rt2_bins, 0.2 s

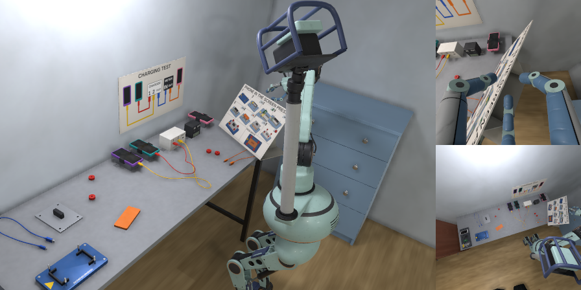R 330 -454 293, 75 8 -65, -34 -81 -49, 44, tips 0 -30 147, 26 15 147, -26 15 147. Base. Camera -422 1357 1072, 43 -74 -51, -82 -56 11

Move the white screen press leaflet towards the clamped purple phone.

0 128 129 124 128 128 128 176 128 128 128 128 128 128 128 128 128 128 128 128
